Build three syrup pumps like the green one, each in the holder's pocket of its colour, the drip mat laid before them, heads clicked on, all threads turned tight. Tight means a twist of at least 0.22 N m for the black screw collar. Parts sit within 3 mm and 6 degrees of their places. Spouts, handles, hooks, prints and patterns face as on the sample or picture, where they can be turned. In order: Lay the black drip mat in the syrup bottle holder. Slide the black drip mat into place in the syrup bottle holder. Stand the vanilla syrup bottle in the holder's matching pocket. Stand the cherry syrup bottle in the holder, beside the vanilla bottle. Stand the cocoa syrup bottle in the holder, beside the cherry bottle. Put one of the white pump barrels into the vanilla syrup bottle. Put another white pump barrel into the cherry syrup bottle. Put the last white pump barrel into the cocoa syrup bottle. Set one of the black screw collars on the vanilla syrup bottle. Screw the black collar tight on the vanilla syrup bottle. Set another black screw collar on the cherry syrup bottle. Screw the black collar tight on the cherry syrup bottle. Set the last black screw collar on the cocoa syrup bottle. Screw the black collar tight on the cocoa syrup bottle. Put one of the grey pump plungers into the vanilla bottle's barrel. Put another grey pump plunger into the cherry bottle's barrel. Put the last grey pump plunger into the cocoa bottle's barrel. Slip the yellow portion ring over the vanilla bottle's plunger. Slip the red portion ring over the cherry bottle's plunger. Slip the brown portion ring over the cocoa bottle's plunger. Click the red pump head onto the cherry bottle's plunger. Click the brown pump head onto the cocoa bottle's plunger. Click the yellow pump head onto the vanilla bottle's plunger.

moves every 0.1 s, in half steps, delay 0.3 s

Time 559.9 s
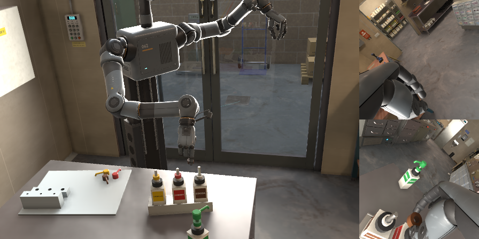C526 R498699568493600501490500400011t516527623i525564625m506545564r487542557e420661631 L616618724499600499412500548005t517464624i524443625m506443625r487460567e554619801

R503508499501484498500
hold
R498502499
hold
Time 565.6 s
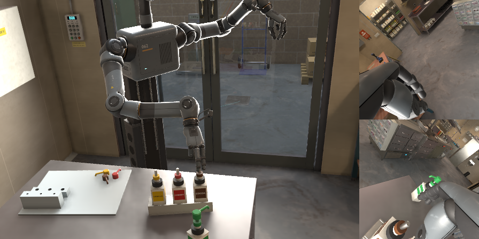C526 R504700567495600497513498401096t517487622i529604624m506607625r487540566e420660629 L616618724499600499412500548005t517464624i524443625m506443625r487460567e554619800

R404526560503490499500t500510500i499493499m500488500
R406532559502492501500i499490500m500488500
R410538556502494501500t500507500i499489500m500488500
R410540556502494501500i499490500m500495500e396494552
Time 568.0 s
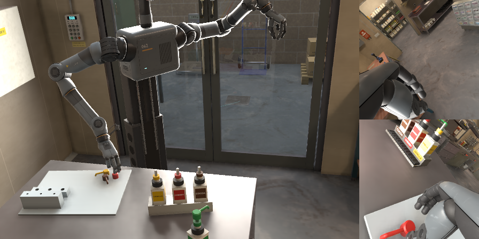C526 R403743631499600501546501411045t517516624i526577625m506577625r487540567e340638696 L616618724499600499412500548005t517464624i524443625m506443625r487460567e554619800

hold
hold
R501520498500504500500
R502540496500506500500e516536504
R501542498
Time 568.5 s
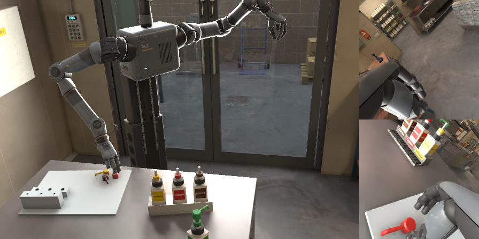C526 R402743632500600501547501412045t517516624i526577625m506577625r487540567e340638697 L616618724499600499412500548005t517464624i524443625m506443625r487460567e554619801

R501530498
R502518501
hold
hold
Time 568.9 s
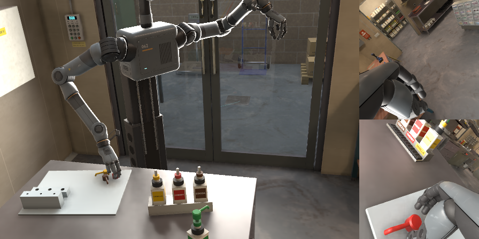C526 R402750631499600501545501411045t517516624i526577625m506577625r487540567e342644698 L616618724499600499412500548005t517464624i524443625m506443625r487460567e554619801

hold
Rt500506500i500495500m500495500
hold
Rm500495500
Rt500505500i500495500m500495500
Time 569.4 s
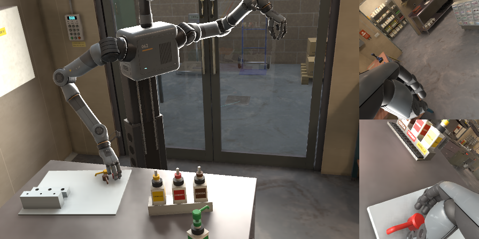C526 R403752631500600501545501411045t517516624i526577625m506577625r487540567e344646698 L616618724499600499412500548005t517464624i524443625m506443625r487460567e554619801

Rt500505500m500495500
Ri500496500m500495500
Rt500505500i500495500m500495500
Rt500505500m500495500
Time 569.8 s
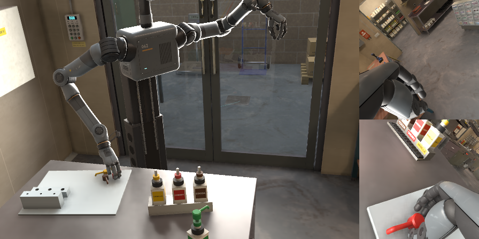C526 R403752631500600501545501411033t517522624i526571625m506572625r487540567e343646698 L616618724499600499412500548005t517464624i524443625m506443625r487460567e554619801

Rt500500499i500495500m500500499
Rt501509497i500497499m500496498r500500499
Rt502518495i500493498m500493497r500500497
Rt502525492i499490496m500489496
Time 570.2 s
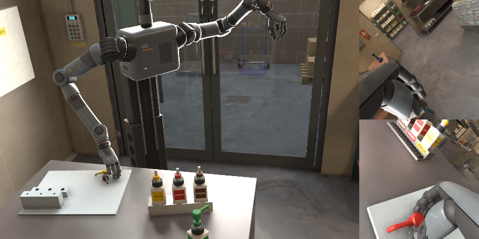C526 R403752631500600501545501411024t517526624i525566625m506566625r487540567e343646698 L616618724499600499412500548005t517464624i524443625m506443625r487460567e554619801

R503490499500498500500r500500497
R507474494500496500500i499489497m500489496r500500497
R521460481500494500500t502522493i499489497r500500497
R546454463500490500500r500500497
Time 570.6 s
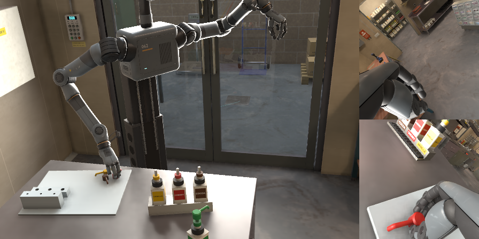C526 R402752631500600501545501411022t517528623i525566625m506566624r487540565e343646698 L616618724499600499412500548005t517464624i524443625m506443625r487460567e554619801

R565450449500488500500
R571450443500490500500r500500497
R572450441502492501500e511480396
R572450441500494500500e518482399
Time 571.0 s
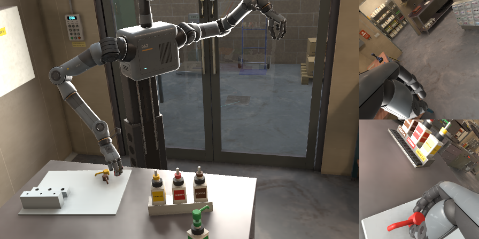C526 R408744627500600500549500413021t517528623i525566624m506566624r487540561e341641690 L616618724499600499412500548005t517464624i524443625m506443625r487460567e554619800

R571450443500494500500r500501499e522484410
R571450443500494500500e529492421
R574448442500492500500
R574450442500494500500r500501499
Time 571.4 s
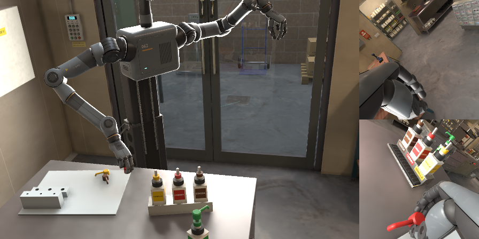C526 R423734614500600500555501416021t517528623i525566624m506566624r487540558e343637668 L616618724499600499412500548005t517464624i524443625m506443625r487460567e554619801

R574452442500494500500
R574454442500494500500
R574452442500494500500
R572452441500494500500
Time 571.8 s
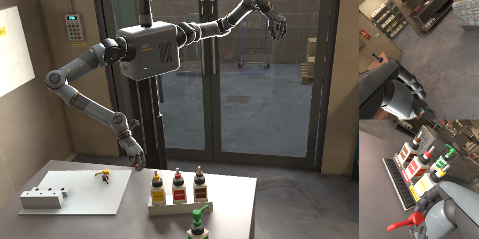C526 R439723602499600500558501419021t517528623i525566624m506566624r487541557e350636652 L616618724499600499412500548005t517464624i524443625m506443625r487460567e554619801

R573454439498494499500
R575454440499492497500
R577454441500492500500
R575456440500492500500
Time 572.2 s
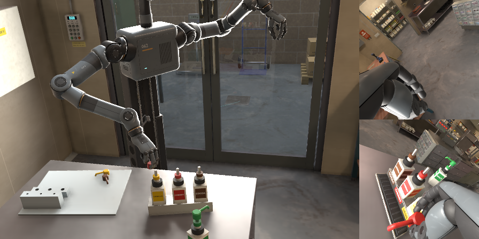C526 R455713589499600501562501421021t517528623i525566624m506566624r487542557e360639640 L616618724499600499412500548005t517464624i524443625m506443625r487460567e554619801

R571462445500492500500
R562468450498492499500
R548478462498492499500
R532490474498492499500
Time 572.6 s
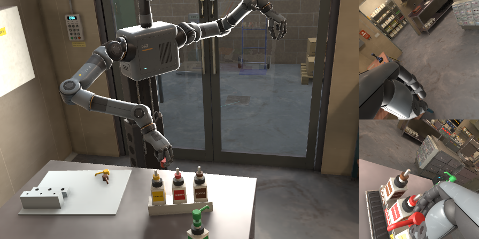C526 R471704576499600501566501425021t517528623i525566624m506566624r487542557e373641629 L616618724499600499412500548005t517464624i524443625m506443625r487460567e554619801

R517498485498494499500e518494488
R507500494e507494494
hold
hold
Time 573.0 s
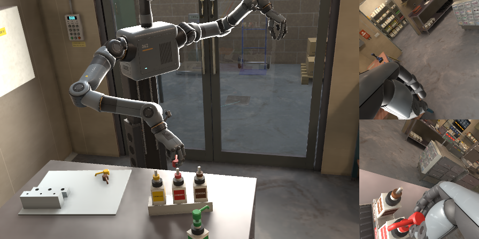C526 R482699567499600501571501429021t517528623i525566624m506566624r487542557e384642624 L616618724499600499412500548005t517464624i524443625m506443625r487460567e554619801

hold
R499502502502496496500
R497506503500494494500
R495508502500494496500
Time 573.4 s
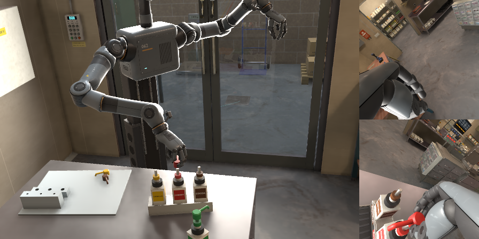C526 R483700566499600500572501430021t517528623i525566624m506566624r487542557e385641623 L616618724499600499412500548005t517464624i524443625m506443625r487460567e554619801

R497508501500494496500
R497506501
hold
R500500500
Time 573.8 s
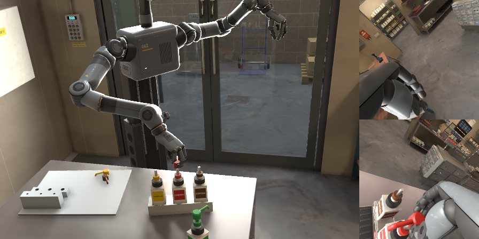C526 R483701567502600500574499433021t517528623i525566624m506566624r487542557e384641624 L616618724499600499412500548005t517464624i524443625m506443625r487460567e554619801

hold
hold
R500504500
R501508498
R500510500
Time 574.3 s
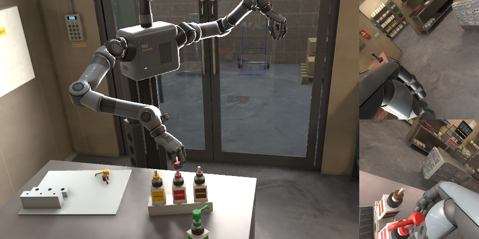C526 R483701567503600500575498434021t517528623i525566624m506566624r487542557e383642624 L616618724499600499412500548005t517464624i524443625m506443625r487460567e554619801

R500512500
R500516500
R500520500
hold
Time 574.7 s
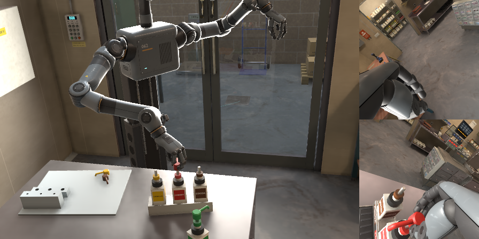C526 R483703567503600500575498434021t517528623i525566624m506566624r487542557e384642624 L616618724499600499412500548005t517464624i524443625m506443625r487460567e554619801

R499508502
hold
R498508499
R498510499t503526491i499485495m500486495r500501500
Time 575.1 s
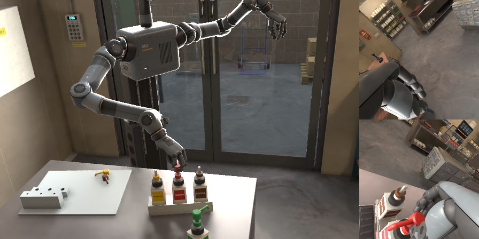C526 R483705567504600500575497434021t517528623i525566624m506566624r487542557e384644624 L616618724499600499412500548005t517464624i524443625m506443625r487460567e554619801

R498518499t505540482i498478492m500480491
R497528501t506543479i498477491m500478490
R497536501t506544478i498477491m500478490
R496544500t507544477
R496544498
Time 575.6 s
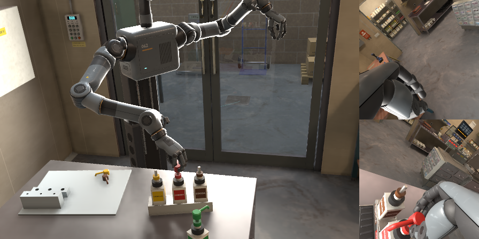C526 R483705567504600500575497434020t517528623i525565624m506565624r486543557e385644624 L616618724499600499412500548005t517464624i524443625m506443625r487460567e554619801

hold
hold
hold
R496546498
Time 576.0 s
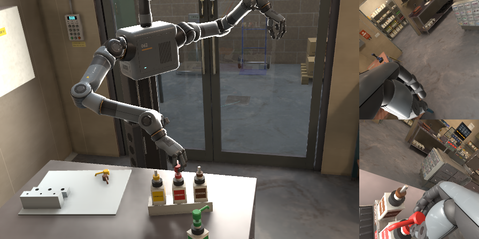C526 R483706567505600499575496434020t516529623i525565624m506566624r486543557e385645625 L616618725499600499412500548005t517464624i524443625m506443625r487460567e554619801

R496550498
hold
R494550498505502504500
hold
hold
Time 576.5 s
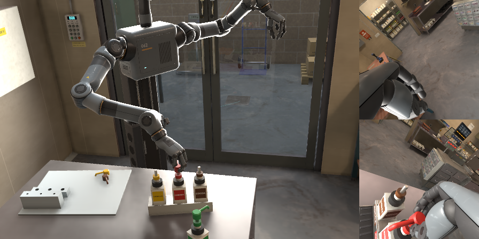C526 R483706567505600498575495434020t516529623i525565624m506565624r486543557e385645625 L616618725499600499412500548005t517464624i524443625m506443625r487460567e554619801

R494538498
R494526498
R494512498
R496500498
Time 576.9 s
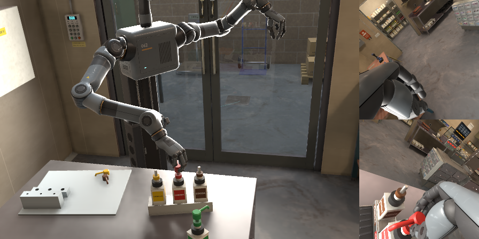C526 R483706567505600498575495433020t516529623i525565624m506565624r486543557e385645625 L616618725499600499412500548005t517464624i524443625m506443625r487460567e554619801

R498492499
R497486501
R499486502
R497492501 L499500502
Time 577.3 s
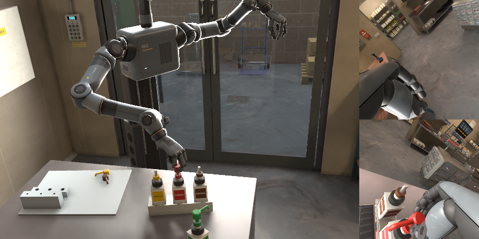C526 R483706567503600500575498433020t516529623i525565624m506566624r486543557e384644624 L616618724499600499412500548005t517464624i524443625m506443625r487460567e554619801

hold
R500502500 L500502500
hold
hold
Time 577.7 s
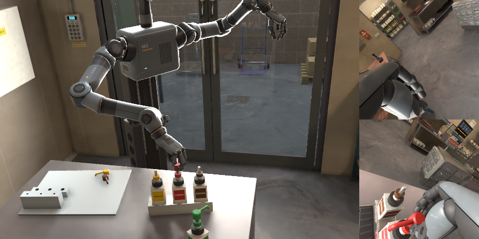C526 R483704567503600500574498433020t516529623i525565624m506566624r486543557e384643624 L616618724499600499412500548005t517464624i524443625m506443625r487460567e554619801

R500498500
R500502500
R502510501
R501514503
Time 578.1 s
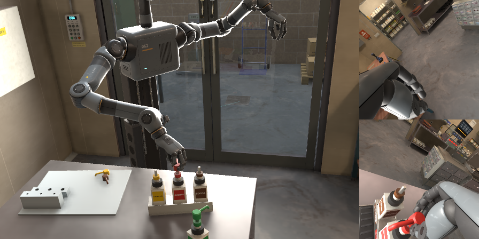C526 R483704567503600500574498433020t516529623i525565624m506566624r486543557e384643624 L616618724499600499412500548005t517464624i524443625m506443625r487460567e554619801

R502510501
R500504500
hold
hold
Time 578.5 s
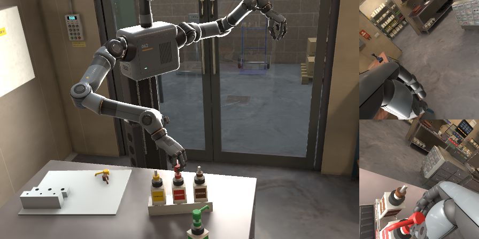C526 R483706567503600500574498433020t516529623i525565624m506566624r486543557e384644625 L616618724499600499412500548005t517464624i524443625m506443625r487460567e554619801

Rt504528489i499486495m500486494
Rt501505499i500497499m500497499
R500502500t500499500i500501500m500501500
Rt500499500i500501500m500501500
Rt500499500i500502500m500502500
Rt500499500i500502500m500502500
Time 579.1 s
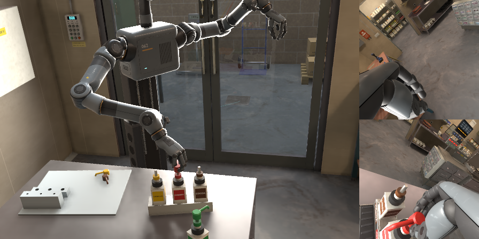C526 R483706567503600500574498433022t516527623i525566624m506566624r486543557e384644625 L616618724499600499412500548005t517464624i524443625m506443625r487460567e554619801

Rt500492500i501508500m500507500r500499503
Rt500488500i501511500m500511500r500498506
Rt501491500i501508500m500508500r500498507
Rt501496500i500503500m500503500r500499506
hold
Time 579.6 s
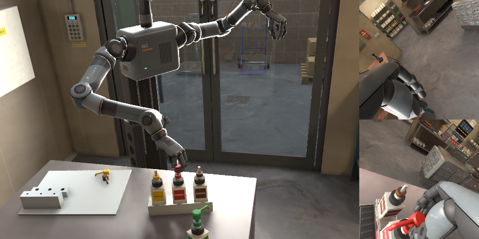C526 R483706567503600500574498433029t516524623i526570625m506570625r486543557e385644625 L616618724499600499412500548005t517464624i524443625m506443625r487460567e554619801

Rr500500503
hold
R500498500
R500488500
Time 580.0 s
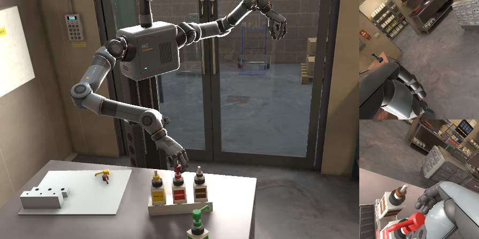C526 R483706567503600500574498433045t517516623i526577625m506577625r487541566e385644625 L616618724499600499412500548005t517464624i524443625m506443625r487460567e554619801

R500468500500502500500
R497456503500510500500
R491462505500522500500
R482478512500530500500
R471488518499536502500e478502510
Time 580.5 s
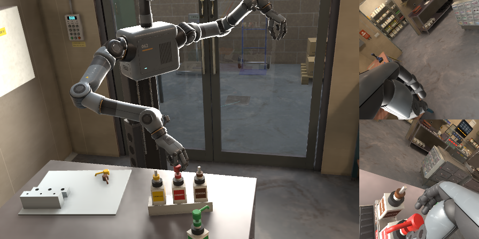C526 R483703567503600501574498433045t517516623i526577625m506577625r487541567e384643624 L616618724499600499412500548005t517464624i524443625m506443625r487460567e554619801

R461498525499538502500
R450506531502538501500
R443514537502536501500
R435522542499536502500
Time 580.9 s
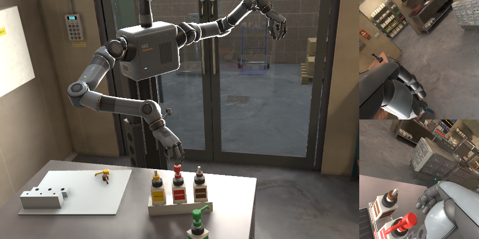C526 R479697569503600499559498419045t517516623i526577625m506577625r487541567e381643626 L616618724499600499412500548005t517464624i524443625m506443625r487460567e554619801

R428528548499536502500
R422534552502536501500
R418538552502536501500e450494542
R417542554502536501500
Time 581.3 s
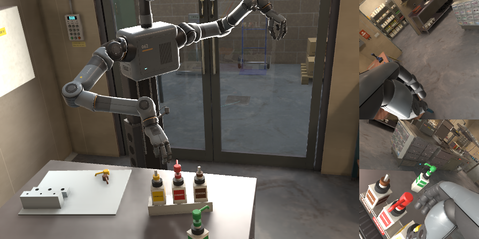C526 R467699577502600499534498406045t517516623i526577625m506577625r487541567e372645632 L616618724499600499412500548005t517464624i524443625m506443625r487460567e554619800

R417544554502534501500
R417544554501534503500
R417546554501534503500
R419546553502532501500e464490546
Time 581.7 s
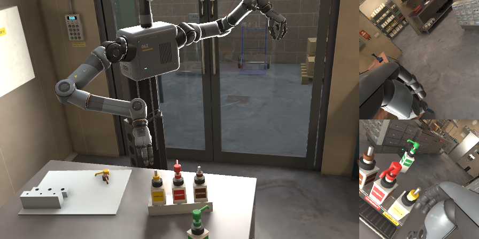C526 R450707588502600499508498400045t517516623i526577625m506577625r487541567e361644641 L616618724499600499412500548005t517464624i524443625m506443625r487460567e554619801

R419548553502532501500e467488543
R419548553499532502500e471492544
R419550553499534502500
R418550552502534501500
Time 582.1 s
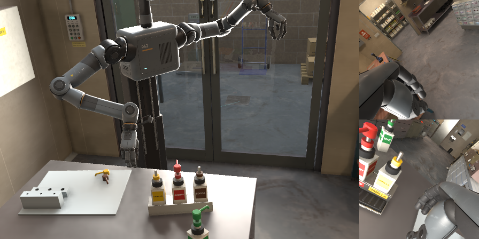C526 R432717600501600499483499401045t517516623i526577625m506577625r487541567e353643652 L616618724499600499412500548005t517464624i524443625m506443625r487460567e554619801

R419550553502536501500
R425548551502536501500e484502543
R431546547502536501500e491506537
R438542539501536503500e494510536
